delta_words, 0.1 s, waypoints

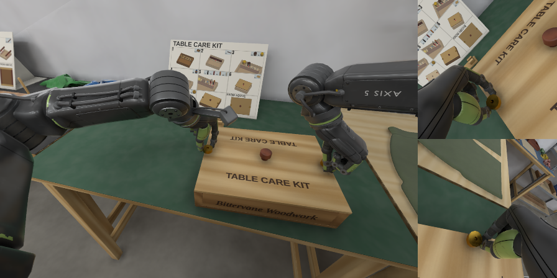R 297 329 299, 1 100 1, 87 0 -49, 0, tips 13 43 125, 17 53 126, 6 44 69, -10 41 62, -21 40 56. L -8 326 374, 0 100 1, -42 1 -91, 1, tips 4 -37 123, 26 -63 126, 7 -44 69, -10 -42 62, -21 -41 56. Base. Camera 416, 0 63 78, 100 0 0

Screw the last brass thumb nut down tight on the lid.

R down 6 near 1 tipnear 1 ccw 1t502505499i501494498m500500500l500500500 L right 1 near 1 tipaway 0 open 2t494504500i505502499m500500500r500500499l500500499 B501500500
